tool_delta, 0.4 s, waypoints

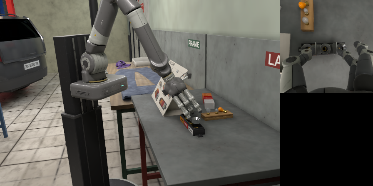R 221 429 1163, 50 86 -5, 6 -9 -99, 67, tips 0 -47 176, 30 94 176, 0 43 178, -30 94 176. Base. Camera 533, -2 28 96, 100 6 0

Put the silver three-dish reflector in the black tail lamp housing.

R487497524500500500485t500515498i500501500m500478496r500501500
